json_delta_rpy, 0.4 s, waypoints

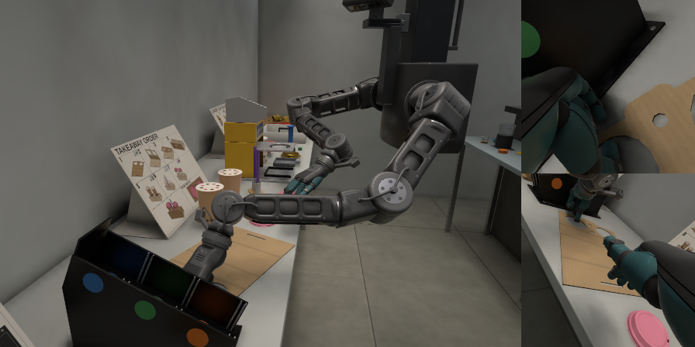R 381 200 837, 18 21 -96, 84 48 26, 0, tips 55 102 78, 21 102 125, 4 102 125, -13 103 122. L 653 554 754, 0 -1 -100, -53 -85 0, 15, tips 16 -25 105, 17 -67 106, 7 -43 75, -10 -40 66. Camera 515 1173 1246, 0 -96 -30, -100 0 0

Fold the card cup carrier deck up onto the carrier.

{"right": {"position": {"x": 0.0, "y": -1.7, "z": 1.1}, "thumb": {"thumb_x": 0.1, "thumb_y": 0.1, "thumb_z": 0.0}, "index": {"index_x": -0.1, "index_y": 0.0, "index_z": 0.1}, "middle": {"middle_x": -0.1, "middle_y": 0.7, "middle_z": 0.1}, "ring": {"ring_x": -0.3, "ring_y": 0.9, "ring_z": 0.3}}, "left": {"position": {"x": -2.4, "y": -2.3, "z": -7.5}, "rotation": {"roll": -0.1, "pitch": 0.5, "yaw": 0.3}, "grip": 0.23, "thumb": {"thumb_x": 2.2, "thumb_y": 2.2, "thumb_z": 2.3}, "index": {"index_x": -2.3, "index_y": -9.7, "index_z": 5.2}, "middle": {"middle_x": 0.0, "middle_y": 0.0, "middle_z": 0.1}, "ring": {"ring_x": 0.0, "ring_y": 0.0, "ring_z": 0.1}}}
